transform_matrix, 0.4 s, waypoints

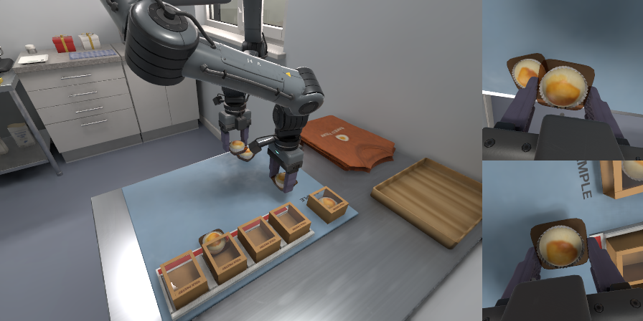R 414 -14 77, 0 0 -100, 95 -32 0, 61. L 200 11 94, 0 0 -100, -25 -97 0, 61. Base. Camera 688 -473 532, -55 58 -59, 72 69 1
right matrix: 0.323 0.946 0.004 0.414 0.946 -0.323 0.000 -0.014 0.001 0.004 -1.000 0.077; gripper: 0.061
left matrix: 0.968 -0.253 -0.003 0.200 -0.253 -0.968 0.000 0.011 -0.003 0.001 -1.000 0.094; gripper: 0.061
base: 0.000 0.000 0.000

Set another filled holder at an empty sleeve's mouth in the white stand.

right matrix: 0.832 0.554 -0.002 0.387 0.554 -0.832 -0.002 -0.098 -0.003 0.000 -1.000 0.092; gripper: 0.058
left matrix: 0.992 -0.123 0.001 0.290 -0.123 -0.992 0.003 0.066 0.000 -0.003 -1.000 0.095; gripper: 0.057
